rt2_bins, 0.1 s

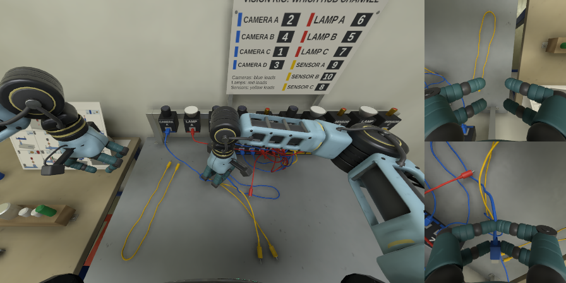R 376 -27 144, 0 0 -100, -75 66 0, 0, tips 19 -5 107, 19 6 108, -19 13 108, -19 -13 108. L 350 291 235, 0 -1 -100, 0 100 -1, 25, tips 19 21 109, 19 -21 109, -19 -21 109, -19 20 109. Base. Head 0 47. Camera 133 2 572, 68 0 -73, 0 -100 0

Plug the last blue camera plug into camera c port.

0 135 116 132 129 128 101 255 128 128 128 128 128 128 128 128 128 128 128 128 128 128 128 128 128 128 195 128 128 128 128 128 128 128 128 128 128 128 128 128 128 128 128 128
